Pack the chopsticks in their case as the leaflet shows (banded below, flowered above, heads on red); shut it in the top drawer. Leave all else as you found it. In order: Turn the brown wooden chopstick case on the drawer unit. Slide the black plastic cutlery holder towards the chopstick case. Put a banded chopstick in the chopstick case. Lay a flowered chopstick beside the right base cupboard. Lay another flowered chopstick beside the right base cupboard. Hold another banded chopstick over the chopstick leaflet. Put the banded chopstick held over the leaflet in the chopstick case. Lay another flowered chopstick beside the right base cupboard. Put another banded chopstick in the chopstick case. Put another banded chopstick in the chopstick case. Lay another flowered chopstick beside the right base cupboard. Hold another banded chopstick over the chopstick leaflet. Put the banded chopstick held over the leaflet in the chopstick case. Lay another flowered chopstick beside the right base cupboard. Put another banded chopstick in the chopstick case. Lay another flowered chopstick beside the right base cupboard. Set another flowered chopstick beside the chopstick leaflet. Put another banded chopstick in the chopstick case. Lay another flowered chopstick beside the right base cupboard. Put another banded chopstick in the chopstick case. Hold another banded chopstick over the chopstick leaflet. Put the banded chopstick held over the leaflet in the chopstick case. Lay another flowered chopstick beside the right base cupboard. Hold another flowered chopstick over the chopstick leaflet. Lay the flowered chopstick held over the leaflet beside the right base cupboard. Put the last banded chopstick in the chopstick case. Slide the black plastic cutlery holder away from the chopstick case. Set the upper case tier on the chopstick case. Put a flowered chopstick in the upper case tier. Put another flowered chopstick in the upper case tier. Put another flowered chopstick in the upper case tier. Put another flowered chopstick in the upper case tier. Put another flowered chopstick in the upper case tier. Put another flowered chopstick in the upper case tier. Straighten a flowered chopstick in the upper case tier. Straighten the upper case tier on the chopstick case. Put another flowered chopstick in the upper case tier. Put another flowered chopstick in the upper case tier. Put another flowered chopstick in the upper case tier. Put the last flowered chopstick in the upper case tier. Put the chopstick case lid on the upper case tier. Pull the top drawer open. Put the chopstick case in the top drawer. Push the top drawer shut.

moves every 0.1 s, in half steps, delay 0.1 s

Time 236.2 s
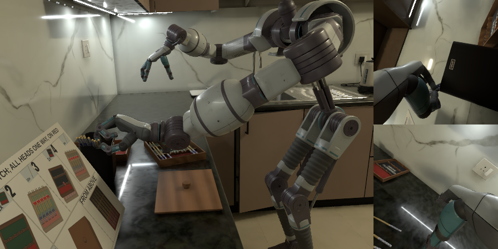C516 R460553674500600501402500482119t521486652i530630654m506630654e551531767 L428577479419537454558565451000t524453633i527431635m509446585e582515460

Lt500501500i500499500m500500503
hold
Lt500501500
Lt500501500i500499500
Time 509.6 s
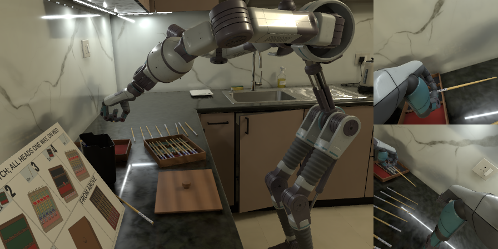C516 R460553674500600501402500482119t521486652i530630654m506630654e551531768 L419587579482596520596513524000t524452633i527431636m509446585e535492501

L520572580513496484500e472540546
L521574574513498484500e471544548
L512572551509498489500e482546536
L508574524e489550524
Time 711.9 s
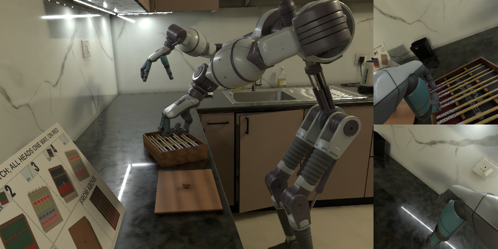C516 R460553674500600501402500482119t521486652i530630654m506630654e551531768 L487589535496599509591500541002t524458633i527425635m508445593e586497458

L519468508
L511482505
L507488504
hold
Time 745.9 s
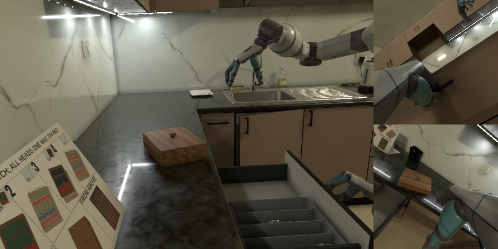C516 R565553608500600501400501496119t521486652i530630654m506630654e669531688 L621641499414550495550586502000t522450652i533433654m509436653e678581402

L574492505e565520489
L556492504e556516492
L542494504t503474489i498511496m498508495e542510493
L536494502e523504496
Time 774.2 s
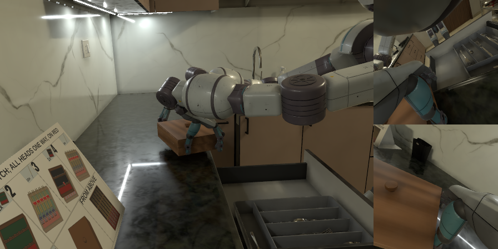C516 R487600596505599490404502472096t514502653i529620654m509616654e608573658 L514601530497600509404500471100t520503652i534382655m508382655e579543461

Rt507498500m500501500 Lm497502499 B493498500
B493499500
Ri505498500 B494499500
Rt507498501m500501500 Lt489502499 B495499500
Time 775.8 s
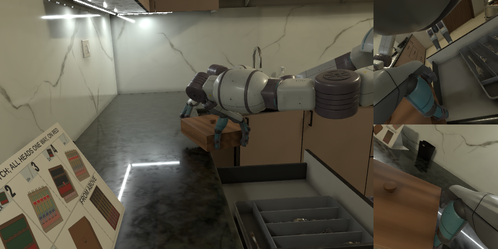C516 R512598602504599490404501472098t514500653i531619654m509618654e632573664 L538599537496600509404498471089t527494655i534386655m512382654e602543467

Li500498500m497501500
Lt494505499i500498500
hold
Lt494505499m497500500
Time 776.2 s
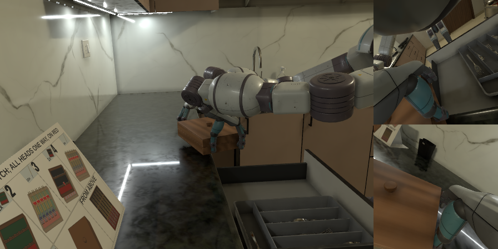C516 R508601601505599490404502472098t514500653i530619654m509618654e630573664 L535601536497600509404500471092t527496654i534384655m512383654e601543467

hold
Li500499500
hold
hold
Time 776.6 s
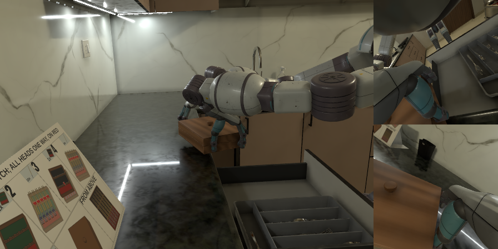C516 R509601601505599490404502472098t514500653i530619654m509618654e631573664 L535601536497600509404500471094t527497654i534383655m513383654e601543467

R508492479500494502500 L517490507502494500500t494504499
R510494467500484502500 L538492503502486500500
R515496454500478500500 L553494498500478500500
R517496450500476500500 L558492496500476500500
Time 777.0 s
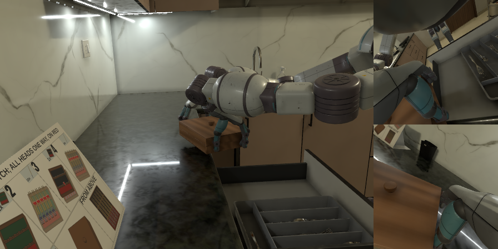C516 R510600600505599490405501468098t514500653i530619654m509618654e630573663 L539601536496599509406499467094t527497654i534382655m513383654e603545461

R519496451500476502500 L559494499502476500500e526516427
R519496453500476502500 L558492503502478500500m496500500e527512434
R519496451500476500500 L558492503502476498500e528512438
R520496449500474500500 L557492502502476498500
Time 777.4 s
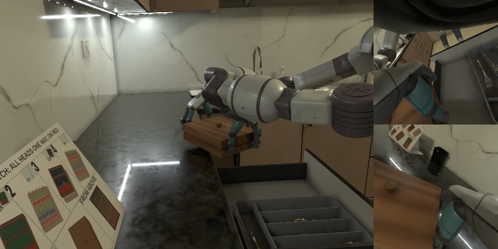C516 R512601592506599492412501453098t514500653i530619654m509618654e629574661 L551601534494600508412498452096t528498654i534382655m513382654e609549445

R522498447498474500500 L555494502502476498500
R522496447498476500500 L553492502502476498500
R524496448500476500500 L552492504502476498500
R526496446500476500500 L550492503502476498500e529504453
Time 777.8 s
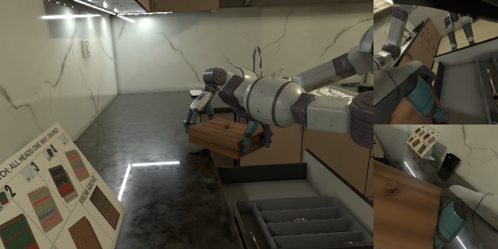C516 R515601584508599492421501439098t514500653i530619654m509618654e626574658 L563602533493600507421498439096t528498654i534382655m513382654e616552433

R526496446500476502500 L550492503502476500500e526500456
R529496444500476502500 L548492505502476500500e528502458
R529498444500476500500 L548492505502476498500e527506462
R529498444500476500500 L544492504502476498500e527504464
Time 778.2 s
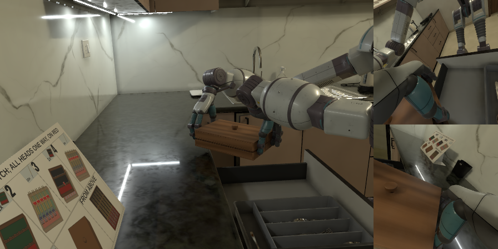C516 R519601575508599494432501427098t513500653i530619654m509618654e624575654 L575602533491599505432498427096t528498654i534382655m513382654e622553423

R531498445500476500500 L542494504502476500500e527502464
R533496445500476500500 L542494506502476500500e527500466
R535496443500476500500 L542492506502476500500
R535498443500474502500 L540492505502476500500
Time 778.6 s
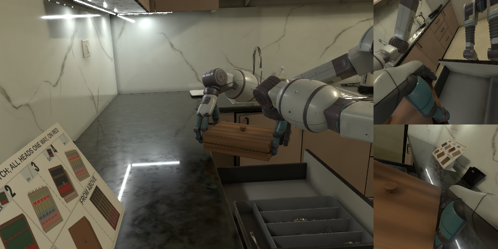C516 R523601566510599495444502417098t513500653i530619654m509618654e621575649 L585602533491599504445498417096t529498654i534382655m513382654e628554415

R537498444500474502500 L539492507502476500500
R537500444500476500500 L538494505502476498500
R539498444498476500500 L535494507502476498500
R539498444498476500500 L534494504502476500500e518492479
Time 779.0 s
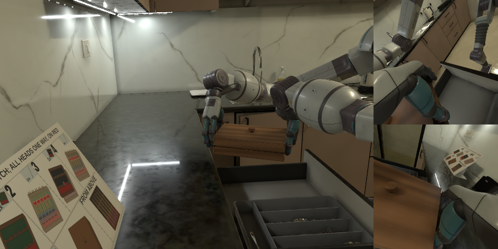C516 R528602556510599497459501409098t513500653i530619654m509618654e619576644 L595602534490599503459499409096t529498654i534382655m513382654e634555409

R541498445500476500500 L531492506502476500500
R543498445500476500500 L529492505502476500500
R543498445500476502500 L529492505500476500500
R545498445500476502500 L528492503500476500500
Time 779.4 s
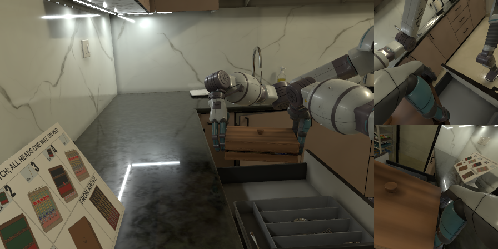C516 R534602546511599498474501404098t513500653i530619654m509618654e617577639 L603603535490600502474499403096t529498654i534382655m513381654e638554404

R542496449500476500500e492500478 L524494502502476500500
R539498456500480500500e491498482 L520494504502480502500
R535498466500484500500 L512494502500484502500
R529498475500488500500 L506494501500488500500
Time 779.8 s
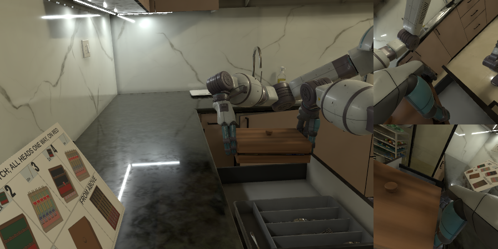C516 R540602536511599500489501401098t513500653i530619654m509618654e614577633 L611603535490599500489499401096t529498654i534382655m513381654e641555402

R521498484500492502500 L498494500502492500500
R516498491 L492492499
L490492498
L488492500500498500500
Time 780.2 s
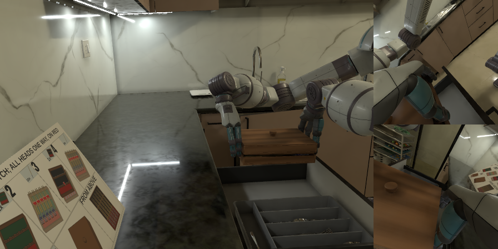C516 R543602532510599501494501400098t513500653i530619654m509618654e614577632 L613603536490600500494499400096t530498654i534382655m513381654e643556401

hold
hold
R510518500 L488512498
R511550498 L491544496
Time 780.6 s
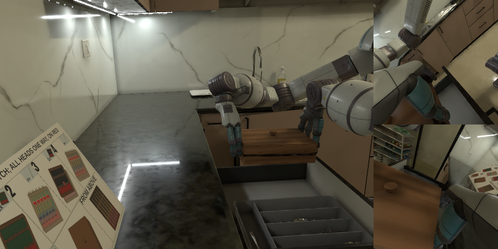C516 R543602532511599501494501400098t513500653i530619654m509618654e614577631 L613603536490600500494499400096t530498654i534382655m513381654e642556401

R511576498 L491568496e512526500
R511582498 L488576498e512526502
R510578500 L488574498
R511578498 L490574498
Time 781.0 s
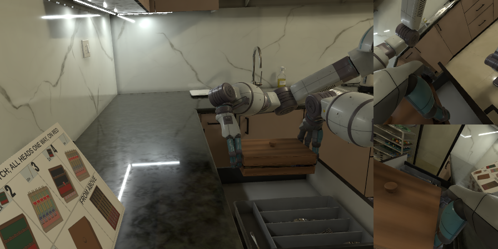C516 R543615532511599501494501400098t513500653i530619654m509618654e617582631 L613616536491600500494499400096t530498654i534382655m513381654e645561401

R511574498 L490570498
R511568498 L488562498
R511556498 L488552498
R511548498 L490542498
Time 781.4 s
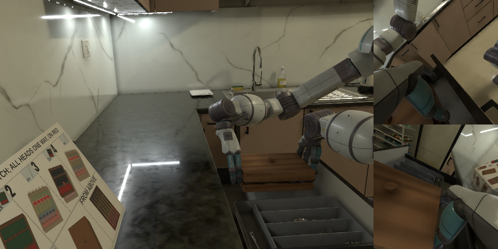C516 R543631532511599501494501400098t513500653i530619654m509618654e620588629 L613631536491600500494499400096t529498654i534382655m513381654e648568403

R510538500 L490532498
R510532500 L490524498
R510524500 L488518498
R511518498 L488512498e496498501
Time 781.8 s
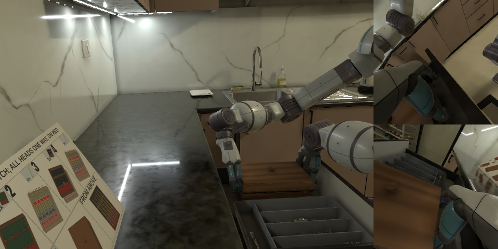C516 R543639532511599501494501400098t513500653i530619654m509618654e622591628 L613640536491600500494499400096t529498654i534382655m513381654e650572404

R511514498 L488508498
R511512498 L488506498
R508510499 L488504500
R510512500 L488506500
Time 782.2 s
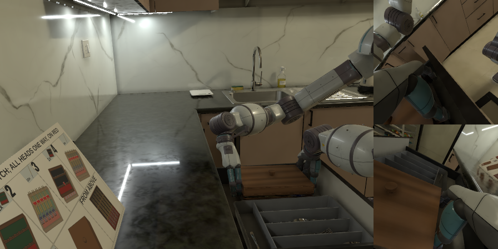C516 R543643532511599501494501400098t513500653i530619654m509618654e623593627 L613644536491600500494499400096t529498654i534382655m513381654e650573404

R511512498 L488506498
R511512498e503500505 L488506498
R509512498 L488506498
R509510498 L488506498
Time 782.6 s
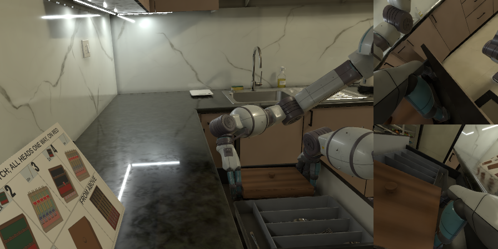C516 R543646532511599501494501400098t513500653i530619654m509618654e623593627 L613646536490600500494499400096t529498654i534382655m513381654e650574404

R511508498500498500500 L490504498
R511506498 L489504496
L489502496
hold
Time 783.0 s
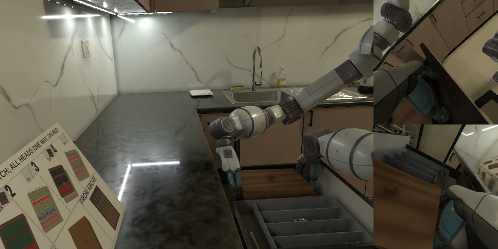C516 R543647532511599500494500400098t513500653i530619654m509618654e623593626 L613648536490600499494499400096t529499654i534382655m512382654e650574405

hold
R511506498 L489504496
R511508498 L491506496
R509508498 L493508497
R504508499 L495506495
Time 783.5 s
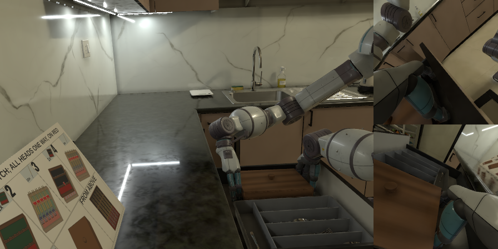C516 R543648532511599500494500400098t513500653i531619654m509618654e623593626 L613648536490599499495499400097t528499654i534382655m512381654e650575405

R500506498 L499506496
R498504498 L501504496
R494500497 L505504497t495502500
R490500498t505499500 L511502498
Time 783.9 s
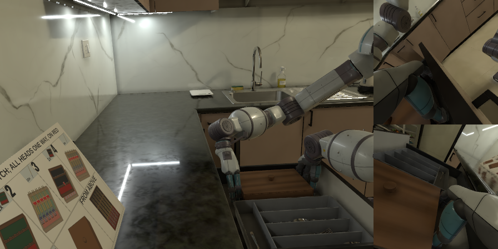C516 R542649532511599500495501400098t516499653i533618654m509618654e623593625 L614649536490599500495499400098t525500653i534382655m510381654e651575404

R486500499 L514500499
R482500501t502499500 L518500499
L512500500t499501500
L506500501
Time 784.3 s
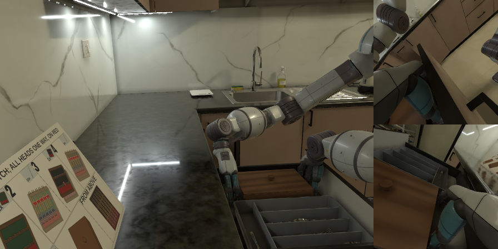C516 R540649532511599500495501400099t521498653i534618654m509618654e621592623 L617649536490599500495499400099t522501654i534382655m509382654e652576404

R500500500
hold
hold
hold
R500470500 L500470500
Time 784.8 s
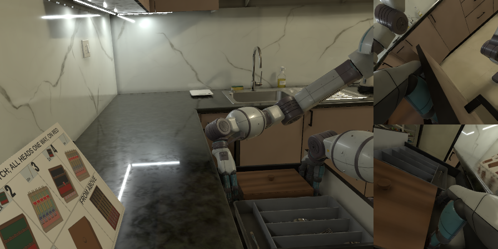C516 R539649532511599501495501400100t521498653i534618654m509618654e621592623 L617649536490600500495499400100t521502654i534382655m509382654e652576404

R500440500 L500440500
R498420500 L500422500
R500428500 L502428500e483466493
R498438502 L500438500
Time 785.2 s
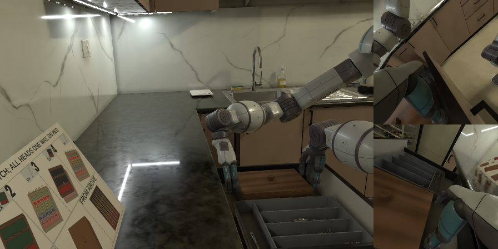C516 R539637532510599501495501400100t521498653i534618654m509618654e619589625 L618637536490599500495499400100t521502654i534382655m509382654e651572402

R498450502 L498450500
R500464500 L500464500
R500474498 L500474500
R500484500 L500484500
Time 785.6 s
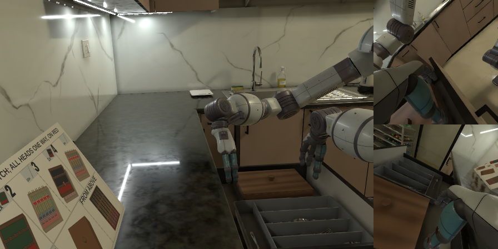C516 R539627532510599501495501400100t521498653i534618654m509618654e617586626 L618627536490599500495499400100t521502654i534382655m509382654e649567401

R500490500 L498490500
hold
hold
hold
R498494500 L500496500
